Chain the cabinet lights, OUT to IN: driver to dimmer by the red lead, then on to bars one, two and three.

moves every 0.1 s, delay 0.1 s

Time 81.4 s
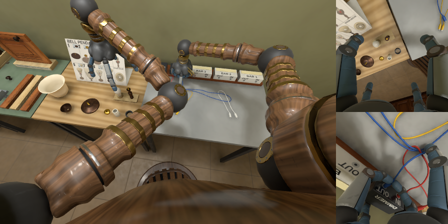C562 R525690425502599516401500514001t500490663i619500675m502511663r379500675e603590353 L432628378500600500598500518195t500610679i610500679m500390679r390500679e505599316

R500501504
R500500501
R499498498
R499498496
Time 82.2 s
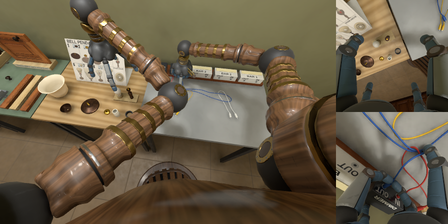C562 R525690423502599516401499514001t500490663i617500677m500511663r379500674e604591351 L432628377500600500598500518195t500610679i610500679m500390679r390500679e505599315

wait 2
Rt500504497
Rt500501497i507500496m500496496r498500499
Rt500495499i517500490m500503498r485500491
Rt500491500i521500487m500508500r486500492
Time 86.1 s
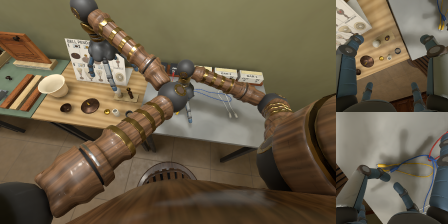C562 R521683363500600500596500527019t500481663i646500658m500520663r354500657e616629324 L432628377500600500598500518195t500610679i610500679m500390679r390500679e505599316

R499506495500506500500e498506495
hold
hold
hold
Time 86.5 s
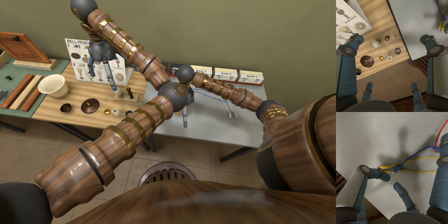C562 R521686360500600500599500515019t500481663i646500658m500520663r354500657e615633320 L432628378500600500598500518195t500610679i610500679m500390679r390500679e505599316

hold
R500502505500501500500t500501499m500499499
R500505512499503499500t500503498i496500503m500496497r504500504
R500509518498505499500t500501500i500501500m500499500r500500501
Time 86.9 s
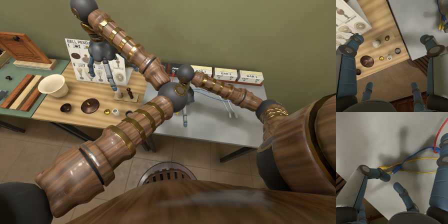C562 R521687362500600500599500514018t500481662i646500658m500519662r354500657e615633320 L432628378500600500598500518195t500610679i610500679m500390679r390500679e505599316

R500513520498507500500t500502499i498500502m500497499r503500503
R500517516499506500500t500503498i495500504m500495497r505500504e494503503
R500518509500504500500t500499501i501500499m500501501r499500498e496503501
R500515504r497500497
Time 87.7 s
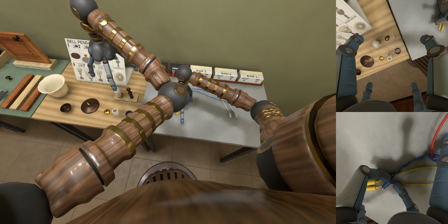C562 R522699371501600496600500504017t500482663i646500657m500518662r354500657e611635321 L432628377500600500598500518195t500610679i610500679m500390679r390500679e505599316

hold
hold
Rt500502500m500498500
Rt500505500m500496500
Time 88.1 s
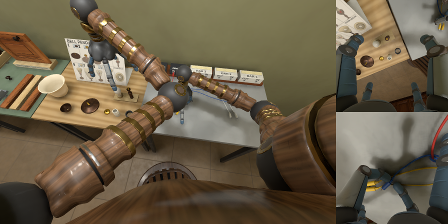C562 R522699371500600496600500504017t500482663i646500657m500518662r354500657e611635321 L432628377500600500598500518195t500610679i610500679m500390679r390500679e505599316

hold
Rt500505500m500496500
Rt500505500m500495500
hold
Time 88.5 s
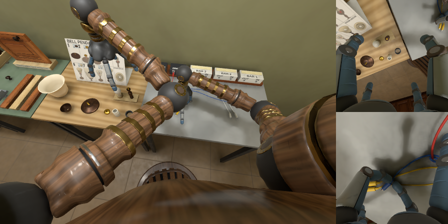C562 R522699371500600496600500504007t500487662i646500657m500514663r354500657e611635321 L432628377500600500598500518195t500610679i610500679m500390679r390500679e505599316

Rt500504500m500495500
Rt500499500m500499500
Rt500502498i497500502m500496497r502500502
Rt500504498i493500506m500494496r507500506
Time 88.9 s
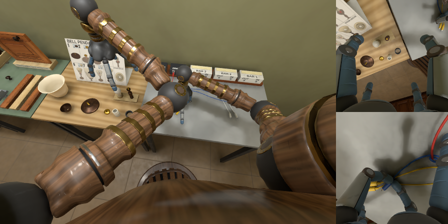C562 R522699371500600496600500504001t500490663i646500657m500511664r354500657e611635321 L432628377500600500598500518195t500610679i610500679m500390679r390500679e505599316

Rt500504498i492500506
Ri492500506r508500506
Ri492500506m500496497r508500506
Rt500503498i492500506r508500506
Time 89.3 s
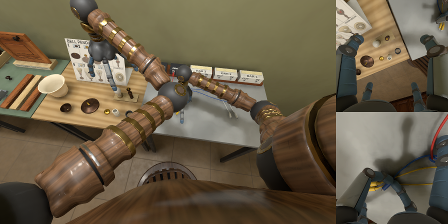C562 R522699371500600497600500504000t500491662i639500663m500510662r362500664e611635321 L432628377500600500598500518195t500610679i610500679m500390679r390500679e505599316

Ri492500506m500495496r508500505
Rt500504497i492500505m500494495r508500505
Ri492500505m500493495r508500505
R499498498t500505497i492500505r508500505
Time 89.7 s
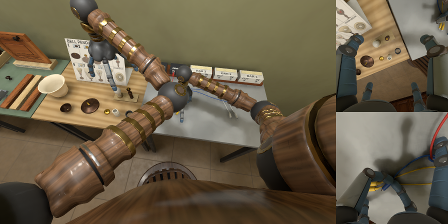C562 R522699371500600497600500504000t500491662i636500665m500510662r371500670e611635320 L432628377500600500598500518195t500610679i610500679m500390679r390500679e505599316

R499495498i492500505r509500505
R500492498i492500505
R500489499t500504497i492500505r505500502
R499486499t500502498i493500504m500496497r503500501e500493506
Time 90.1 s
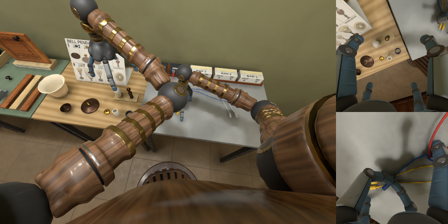C562 R522696371500600497600500504000t500492663i628500670m500510663r380500675e611635321 L432628377500600500598500518195t500610679i610500679m500390679r390500679e505599316

R499484498m500496498r498500499e500492507
R499485499i499500501r494500497
R499487499i503500499r492500496
R500492499i504500498r493500496
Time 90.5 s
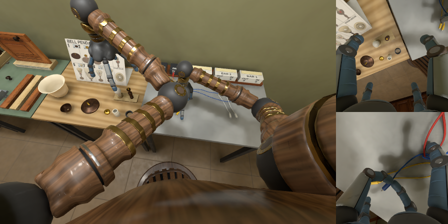C562 R521691371500600496600500504000t500491663i623500673m500510663r380500675e611633323 L432628377500600500598500518195t500610679i610500679m500390679r390500679e505599316

R500496499
hold
R499499499
Ri502500499r499500499
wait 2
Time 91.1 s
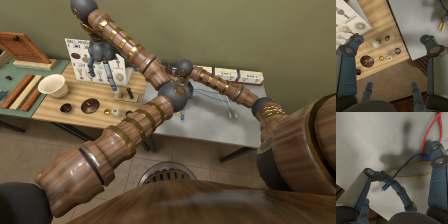C562 R522689371500600496600500504000t500491663i627500671m500510663r373500671e611633323 L432628377500600500598500518195t500610679i610500679m500390679r390500679e505599316

R503495499500498500500t500502499i502500499m500497498r498500499
R508490499500495500500r497500499
R520487499500491500500i502500499
R532486499499487500500r498500499e526483495
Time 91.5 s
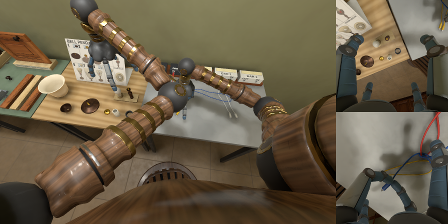C562 R523687371501600496600500508000t500491663i630500670m500510663r371500670e613631323 L432628377500600500598500518195t500610679i610500679m500390679r390500679e505599315

R543486499498482500500e534477492
R550487499498477499500e537474488
R553489499498474499500t500502498m500497497e537473485
R553491499498473499500t500503498i499500501m500496497r502500501e535472484
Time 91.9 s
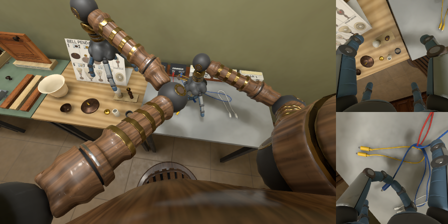C562 R541682371502600495594500534000t500491663i631500669m500510663r369500669e627622318 L432628377500600500598500518195t500610679i610500679m500390679r390500679e505599316

R552492500498472499500i497500502r503500502e533471484
R552493500498470498500r504500502e531470484
R552494500499469498500i498500501r503500502e529469482
R553495500498468498500i498500501e527469481
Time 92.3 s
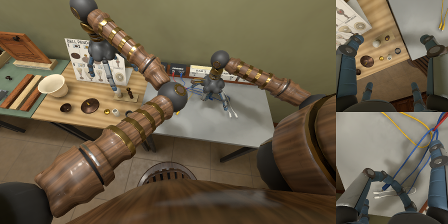C562 R567678371506600495566500575000t500491663i629500671m500510663r372500671e642609310 L432628377500600500598500518195t500610679i610500679m500390679r390500679e504599316

R554495500498467497500e525469480
R553496500499467497500e523469479
R552496500500467497500e522469477
R553496500500466497500e520471475
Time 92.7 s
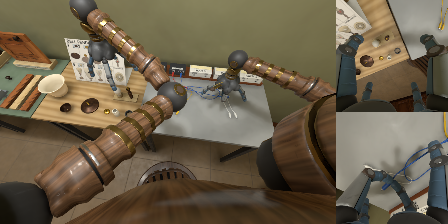C562 R591677372512599498522500597000t500491663i627500671m500510663r373500671e654596301 L432628377500600500598500518195t500610679i610500679m500390679r390500679e504599316

R553496501500465498500e518473473
R553497501500466498500e517473471
R553498501501466497500e514475472
R553498501501467497500e512477472
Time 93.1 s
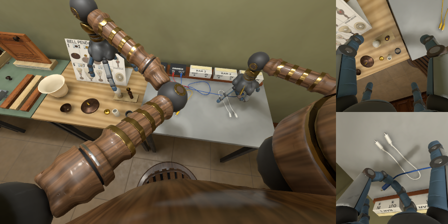C562 R615676373514599505471500596000t500491663i627500671m500510663r373500672e662583288 L431628378500600500598500518195t500610679i610500679m500390679r390500679e504599316

R553499502501468498500e510480473
R553499503501468498500e508483475
R553499505502469498500e506487477
R553500508502471498500e504492482
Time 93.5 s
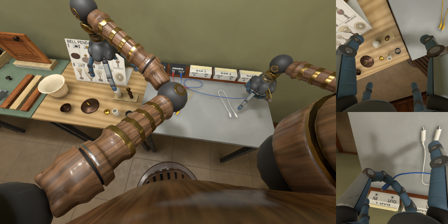C562 R638676375513598512429500570000t500491663i627500671m500510663r373500672e667574276 L431628378500600500598500518195t500610679i610500679m500390679r390500679e504599316

R550501512502472499500e502496490
R544501519502474499500e500499501
R526501531502477499500e496506520
R506503541502480499500e493510531
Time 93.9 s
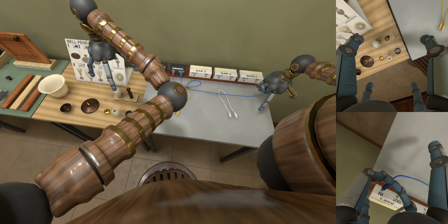C562 R657677381508598518408500540000t500491663i627500671m500510663r373500672e668571271 L431628378500600500598500518195t500610679i610500679m500390679r390500679e504599316

R494506539502484499500e491513536
R491510531501488499500e491513529
R491512521501494499500e492513522
R493513512501498499500e493513517
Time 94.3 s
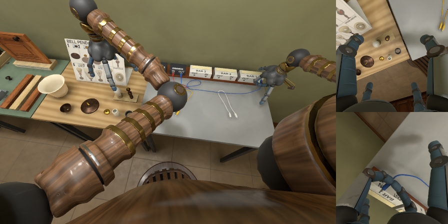C562 R657681398503598521401499515000t500491663i627500671m500510663r373500672e665575284 L431628378500600500598500518195t500610679i610500679m500390679r390500679e504599316

R495510505e495511510
R497507501i501500499m500497498r499500499e497507505
R498503499i502500498r498500498
Ri503500498r497500498
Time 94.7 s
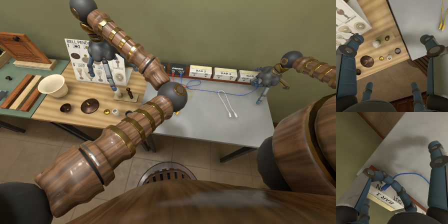C562 R656686401503598522401500514000t500491663i627500671m500510663r373500671e663578288 L431628377500600500598500518195t500610679i610500679m500390679r390500679e504599316

Ri503500498r497500498
hold
hold
R500501499
R501505500499501500500
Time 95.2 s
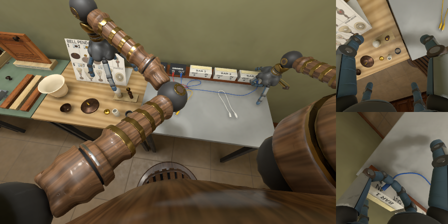C562 R656686401503598522401500514000t500491663i630500669m500510663r370500669e663578288 L431628378500600500598500518195t500610679i610500679m500390679r390500679e504599316

R502508500497501500500
R503508500495501501500i501500499r499500499
R502507499494500501500
R501505498493500501500
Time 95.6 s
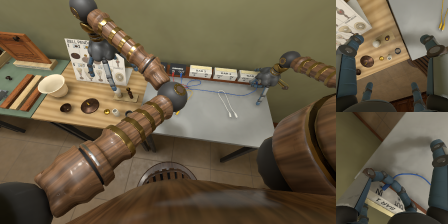C562 R657689401502599517401500516000t500491663i631500669m500510663r367500667e662580291 L431628378500600500598500518195t500610679i610500679m500390679r390500679e504599316

R500503498495500501500t500502498i502500499r502500502
R499502497496500500500r502500502
hold
Ri501500500
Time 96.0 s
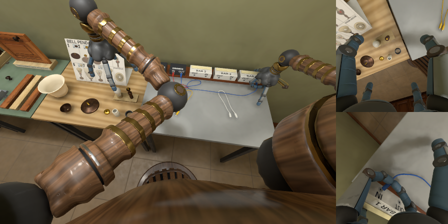C562 R658690401501599512401500515000t500491663i633500668m500510663r361500663e660581295 L431628377500600500598500518195t500610679i610500679m500390679r390500679e504599316

hold
hold
hold
R500501498500500500500
R501502499501500500500
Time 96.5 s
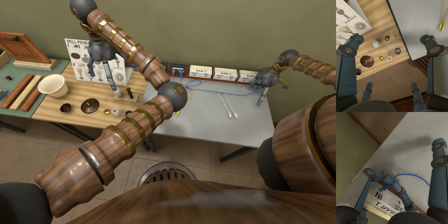C562 R658691401502599511401500515000t500491663i634500667m500510663r360500663e660581295 L431628378500600500598500518195t500610679i610500679m500390679r390500679e504599316

hold
R500500499
R500500500
R500500500
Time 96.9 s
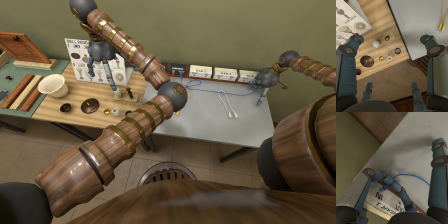C562 R658691402502599514401500515000t500491663i634500667m500510663r361501663e660582295 L431628378500600500598500518195t500610679i610500679m500390679r390500679e504599316

R500500500
R500500500
R500500501
R500499501
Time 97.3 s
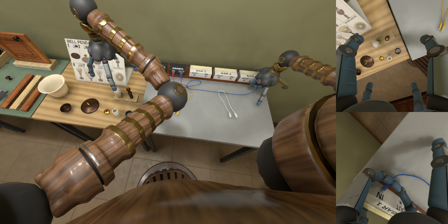C562 R658691402502599513401500515000t500491663i634500667m500510663r362501664e660582295 L431628378500600500598500518195t500610679i610500679m500390679r390500679e504599316

R500499502
R499499502
R499498502
hold
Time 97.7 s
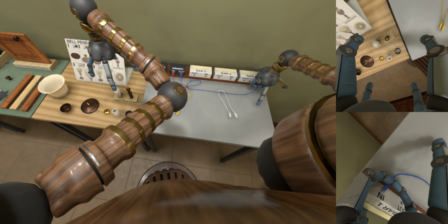C562 R658691403502599513401500515000t500491663i634500667m501511664r363501664e659582296 L431628378500600500598500518195t500610679i610500679m500390679r390500679e504599316

R499498501
hold
hold
hold
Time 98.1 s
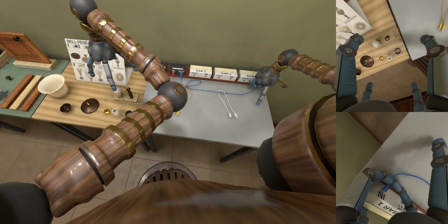C562 R658691404502599513401500515000t500491663i634500667m501511664r365500666e659582297 L431628378500600500598500518195t500610679i610500679m500390679r390500679e504599316

R499497498t500503498i499500500m498494496r503500502
R499494497i496500502m498493495r508500505
R499488497t500504497i494500504e500494503
R499481496i492500505r508500505e502488500
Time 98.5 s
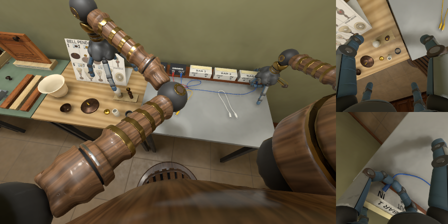C562 R658690403502599512401500515000t500491663i632500668m500511664r367500667e659582296 L431628377500600500598500518195t500610679i610500679m500390679r390500679e504599316

R499475494t500503498i492500505m499495496r508500505e503487498
R498472491i495500503e504487495
R497475487499504500500i499500500m500496497r502500501e504487493
R495481483499510501500i502500498r498500499e505489490
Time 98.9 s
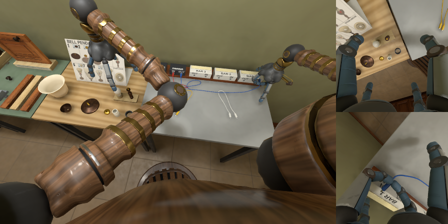C562 R658682401502599512401500515000t500491663i624500673m499510663r376500673e661575293 L431628377500600500598500518195t500610679i610500679m500390679r390500679e504599316

R490483475498518501500m500495497e506487486
R486487466497525501500t500504497i501500500m500494496r499500500e506490485
R483499465496529502500i496500502m501494495r504500502e504498487
R482515467496530503500t500505496i494500504m501493494r506500503e502509491
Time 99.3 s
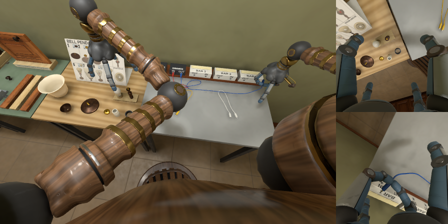C562 R654674391504599509408500540000t500491663i626500672m499510663r374500672e665568286 L431628377500600500598500518195t500610679i610500679m500390679r390500679e504599316

R484528473497530503500i493500504m501492494e500518495
R487535480497527503500t500506496i494500503r506500503e498524499
R492531488497520502500e497522502
R496524493499513501500r504500502e496520506
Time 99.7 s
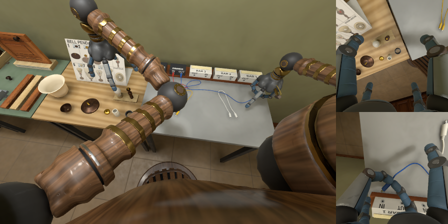C562 R648685379503600503434499575000t500491663i619500676m500510663r380500675e665574282 L431628378500600500598500518195t500610679i610500679m500390679r390500679e504599316

R498519497500506500500e496515506
R498517498t500505496i499500500
R499515498t500504497m500493495r501500500
R499512499t500503498i503500499m500496497r498500499
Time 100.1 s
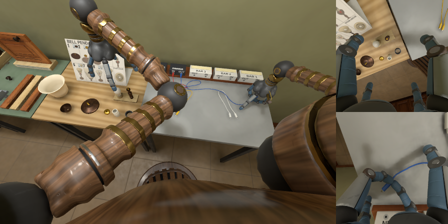C562 R647695378502600501444500583000t500492663i616500677m500510663r384500677e664581283 L431628378500600500598500518195t500610679i610500679m500390679r390500679e504599316

R499509499500500500500i505500498m500495497r494500497
R499509498t500503497i504500498m501495496
Rt500500498i506500497m501498497r494500497
Rt500493499i506500496m500505499r489500494
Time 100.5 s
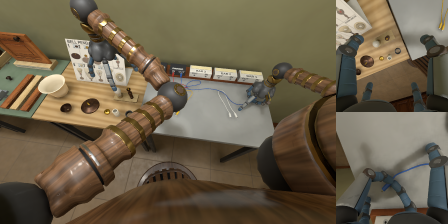C562 R647698378500600501444500583000t500492663i622500674m500510663r379500674e664583284 L431628378500600500598500518195t500610679i610500679m500390679r390500679e504599316

Rt500489500i514500491m500510500r480500487
Rt500489501i512500492m500511501r482500487
Ri512500492m500507501r485500488
Rt500498500i511500492
